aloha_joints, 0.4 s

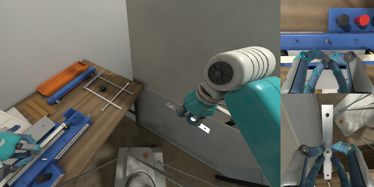R joints -6 -2 -21 114 -5 -109 -77, 281 -174 126, 0 -1 -100, -8 100 -1, 20, tips 0 -14 122, 19 0 123, 0 19 123, -16 0 123. L joints -16 59 -35 123 38 -73 57, 163 358 91, -5 -4 -100, -97 -24 6, 16, tips 0 14 123, 16 0 122, 0 -15 122, -15 0 123. Torso joints 650. Base. Head 0 55. Camera 147 0 454, 57 0 -82, 0 -100 0
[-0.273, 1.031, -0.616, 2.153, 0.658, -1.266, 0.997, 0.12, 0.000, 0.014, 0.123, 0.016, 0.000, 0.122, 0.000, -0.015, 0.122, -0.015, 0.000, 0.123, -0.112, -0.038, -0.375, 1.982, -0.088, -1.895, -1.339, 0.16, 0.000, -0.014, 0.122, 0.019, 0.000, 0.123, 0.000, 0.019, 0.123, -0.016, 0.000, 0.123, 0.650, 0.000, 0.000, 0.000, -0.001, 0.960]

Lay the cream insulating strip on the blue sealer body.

[-0.264, 1.020, -0.622, 2.115, 0.676, -1.247, 0.974, 0.00, 0.000, 0.008, 0.120, 0.008, 0.000, 0.118, 0.000, -0.006, 0.118, -0.005, 0.000, 0.118, -0.112, -0.039, -0.375, 1.983, -0.089, -1.896, -1.339, 0.04, 0.000, -0.007, 0.118, 0.006, 0.000, 0.117, 0.000, 0.006, 0.117, -0.004, 0.000, 0.116, 0.650, 0.000, 0.000, 0.000, -0.001, 0.959]
